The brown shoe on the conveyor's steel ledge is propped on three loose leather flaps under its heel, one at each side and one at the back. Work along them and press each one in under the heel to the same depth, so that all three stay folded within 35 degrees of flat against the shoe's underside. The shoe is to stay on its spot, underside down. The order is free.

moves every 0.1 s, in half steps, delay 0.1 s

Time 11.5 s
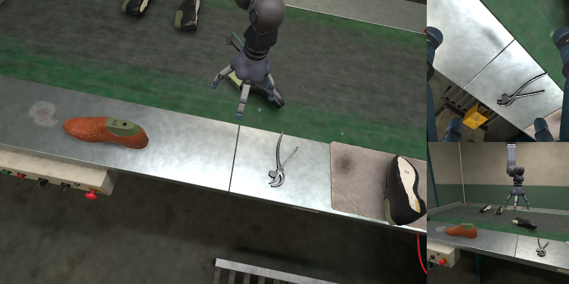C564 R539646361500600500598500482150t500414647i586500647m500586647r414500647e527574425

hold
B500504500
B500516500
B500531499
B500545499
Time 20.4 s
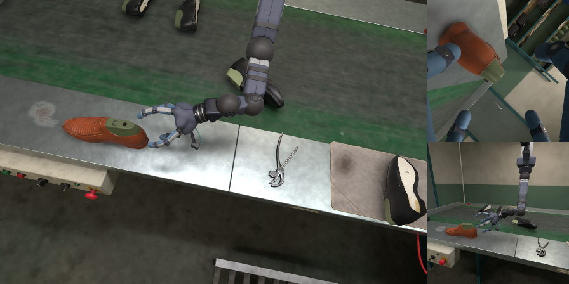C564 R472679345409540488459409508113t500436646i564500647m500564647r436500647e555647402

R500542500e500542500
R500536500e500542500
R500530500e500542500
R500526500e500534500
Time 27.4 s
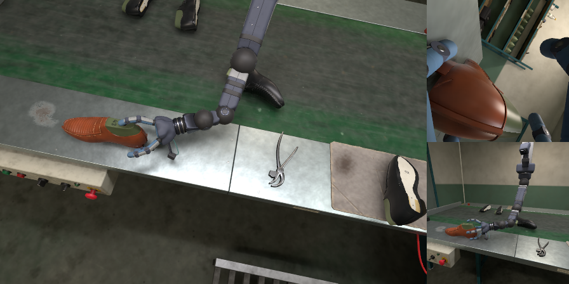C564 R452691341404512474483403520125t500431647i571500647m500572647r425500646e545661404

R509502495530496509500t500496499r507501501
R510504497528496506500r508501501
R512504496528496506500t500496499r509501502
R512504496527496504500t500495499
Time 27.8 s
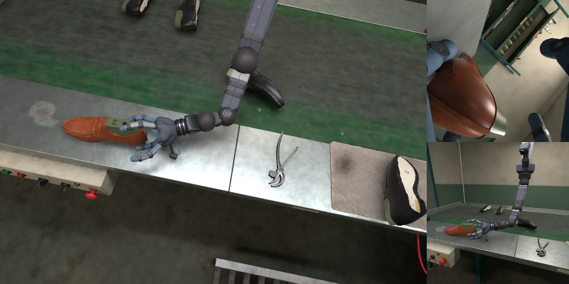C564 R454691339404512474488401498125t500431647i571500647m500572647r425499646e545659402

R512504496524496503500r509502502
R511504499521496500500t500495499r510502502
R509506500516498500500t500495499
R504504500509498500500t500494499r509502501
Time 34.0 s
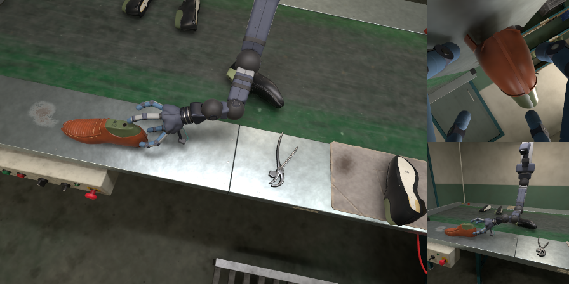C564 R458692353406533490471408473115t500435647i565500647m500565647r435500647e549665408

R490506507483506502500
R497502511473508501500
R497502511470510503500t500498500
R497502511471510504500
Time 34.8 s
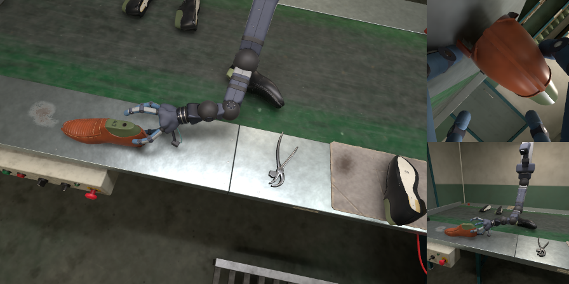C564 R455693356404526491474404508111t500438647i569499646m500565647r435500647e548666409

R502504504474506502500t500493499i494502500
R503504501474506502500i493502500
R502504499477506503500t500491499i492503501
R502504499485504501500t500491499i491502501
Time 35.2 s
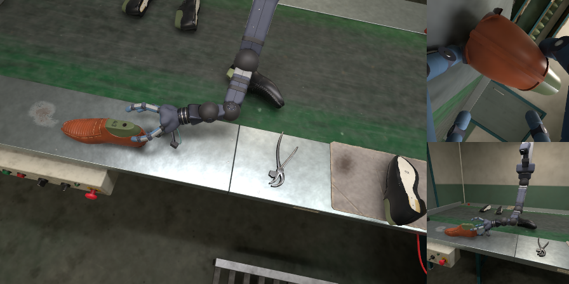C564 R455693357403522491476406524111t500438647i569499646m500565647r435500647e548667409

Rt500490499i491503501
Rt500489499i491504501
Ri490504501
R502502499497500499500t500488499
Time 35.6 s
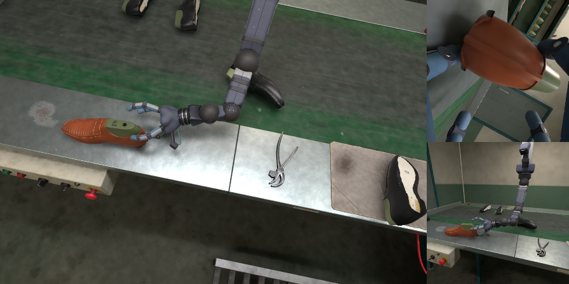C564 R455694357403521491477407530111t500438647i568498646m500565647r435500647e548666409

R502502495504498500500t500488499i491504501
R502500487519496501500t500487499
R503498480531494504500
R504498478536492503500t500487498i497502500
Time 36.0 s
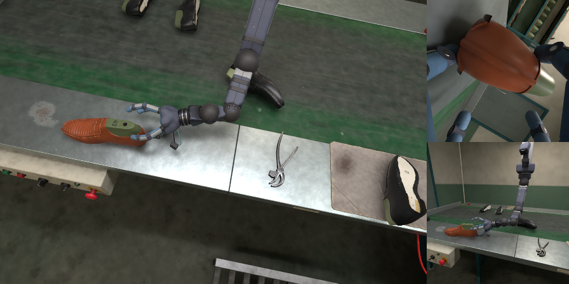C564 R455693356403521491477405524113t500437647i561501647m500565647r435500647e548665408

R503500476538490503500t500496499i497499499m500498500r503500500
R504502478538490503500t500499500i496498500m500494500r506500500
R505504484531494504500t500501500i494497500m500491500r510500500
R505506493i495498500m500489500r511500500
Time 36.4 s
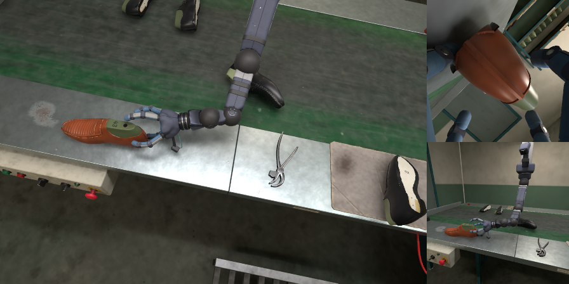C564 R456692351403521491480402495113t500435647i557502647m500563647r437500647e548660402

R504506498t500499500i495499500m500489500r511500500
R503506501i495500500m500496500r505500500
Rm500495500r505500500
Rt500505499i494500499m500494499r506500499
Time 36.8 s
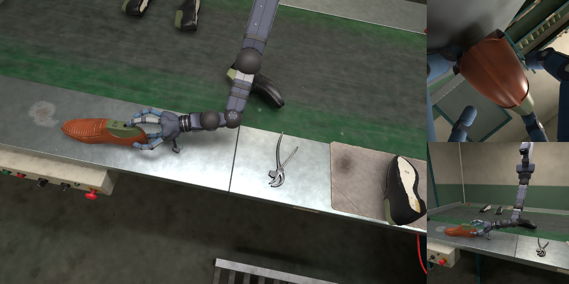C564 R456693350402520491481402489099t500438647i551500647m500553647r449500647e547657399

Rt500516499i480500496m500478496r520500496
Rt500526497i468500491m500465491r532500491
Rt500530495i469500489m500462488r531500489
R502502504t500528496i474499491m501463489r519500494
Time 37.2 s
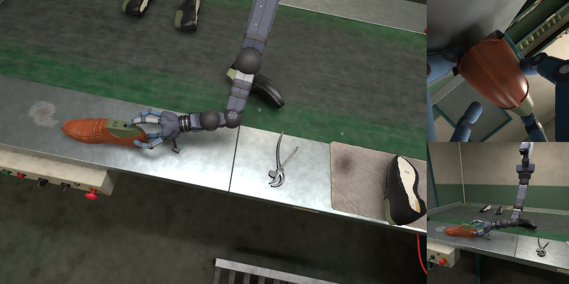C564 R456693349403521491480403488096t500440647i540501646m498551646r472500642e547657399

Rt500525496i479498493m503466491r503500500
Rt500521497i483498495m504470493r495500503
Rt500519498i486498496m504473494r493500503
Rt500517498i488498497m504476495r492500503
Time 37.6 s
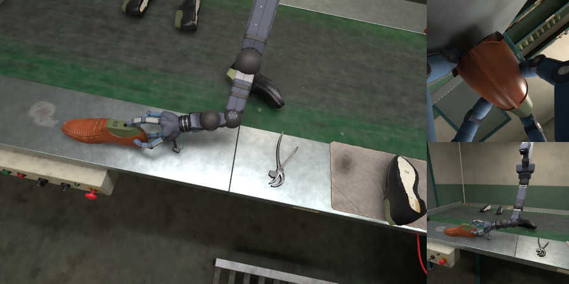C564 R456693349403521491481403488095t500440647i540501645m498551646r478500640e547657400

R500504504t500516499i490498498m504477496
Rm504478496
R500502504t500509500i494499499m502487499r500500501
R502500504500500500500t500501500i499500500m500499500r502500500
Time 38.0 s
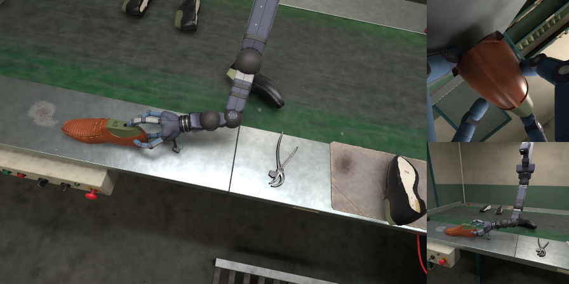C564 R456693350403521491480403488096t500439647i541501646m499551646r471500643e547657400

Rt500499500i500501500m499500500r502500499
R502500504i500500499m499501500r500500499
hold
Rt500499500i501500500m500501500r498500500
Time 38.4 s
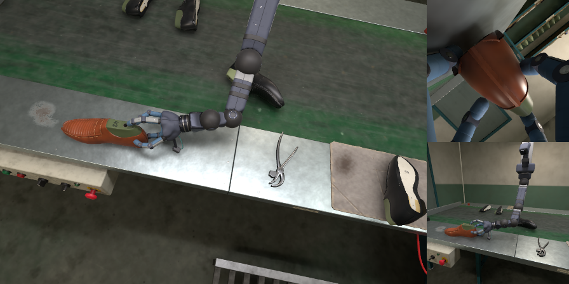C564 R456693350403521491480403488099t500438647i543501646m499553647r472500642e548658401

R503500501t500495500i504500500m500504500r495500501
R504498500501500497500t500491500i513500501m501509500r485500503
R510496502500500496500t500486499i519499501m501511500r476500504
R517496502501500493500t500483498i520499501m501510500r473500503
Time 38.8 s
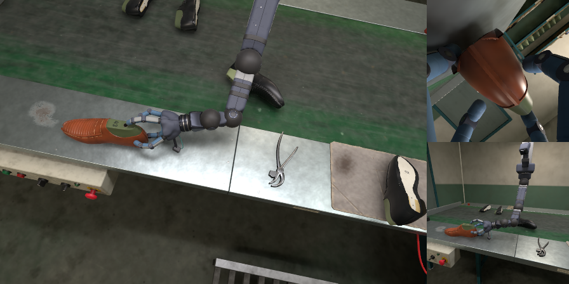C564 R456692350403521491480403488107t500435647i550501646m499558647r464500644e548659401

R523498501t500482497r476500502
R522498504502498495500t500483496r483500500
R521500505501498493500t500482496
R519500506501500493500t500483495
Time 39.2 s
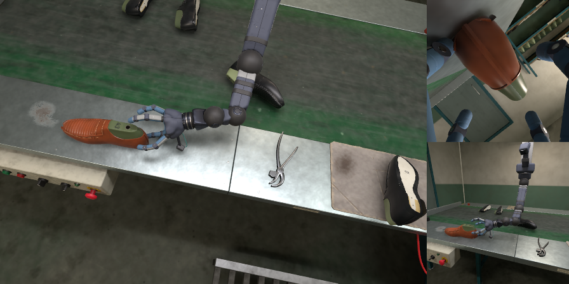C564 R461690350404525491476404488123t500427647i566500647m500566647r436500647e551663405

R518498504502498495500
R525494500502494495500
R531490495502490490500
R538484482502484483500t500491497
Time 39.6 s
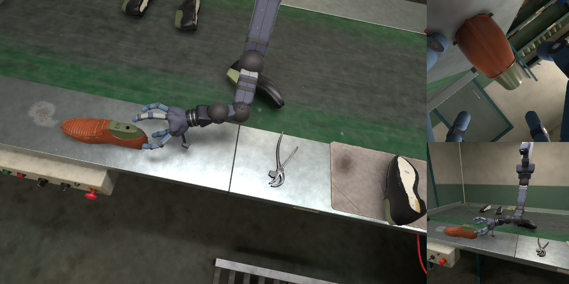C564 R465689350405530487472405486132t500419645i567500647m500566647r434500646e553666408

R540478474504480478500t500494498
R541478467505478475500t500503501
R533482469505482479500t500511503
R517490482503490489500t500513503
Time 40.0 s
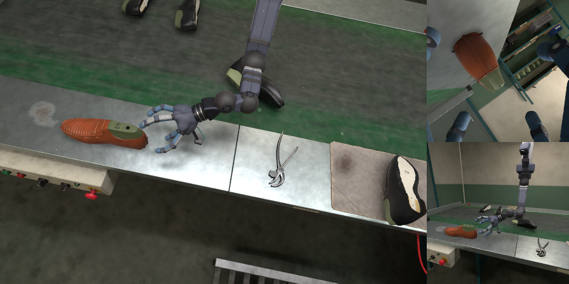C564 R474685344414545475459411478133t500417644i567500647m500566647r434500646e555667408

Rt500511502
Rt500507501
Rt500505501
hold
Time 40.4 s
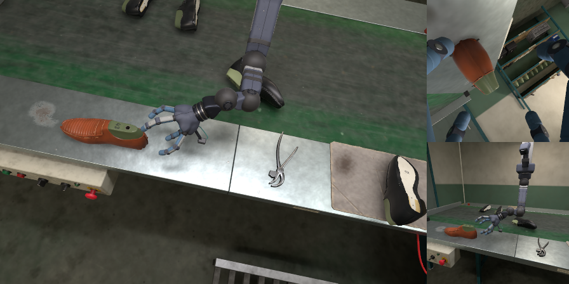C564 R474685343416547474458412477122t500428646i567500647m500566647r434500646e554666408

Rt500503500
Rt500503500
Rt500503500
hold
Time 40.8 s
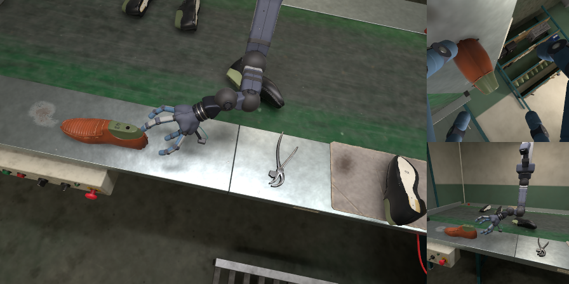C564 R474685343416547474458412477118t500432647i567500647m500566647r434500646e554666407

hold
hold
hold
hold
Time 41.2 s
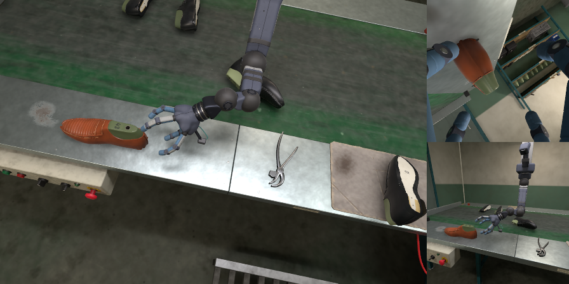C564 R474685343415547474458412477117t500433647i567500647m500566647r434500646e554666407

done
